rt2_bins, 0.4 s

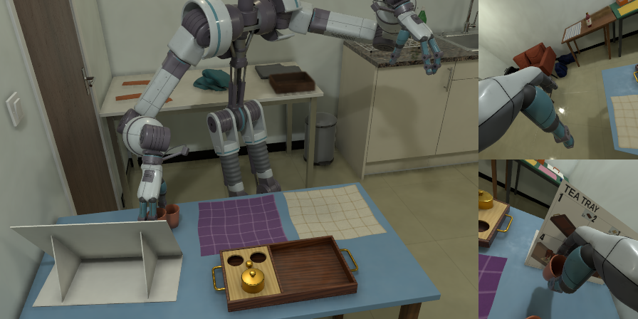R 414 -682 141, -1 1 -100, 64 -77 -1, 51, tips 22 18 153, 30 90 154, 5 88 154. L 688 190 507, 0 0 -100, -100 0 0, 119, tips 22 14 152, 30 -130 154, 6 -130 154. Base. Camera 1432 -1080 944, -70 51 -50, 60 80 -4

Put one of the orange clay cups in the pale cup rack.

0 189 170 130 128 128 128 178 128 128 128 128 128 128 128 128 128 128 128 128 128 128 128 0 128 128 128 128 128 128 128 128 128 128 128 128
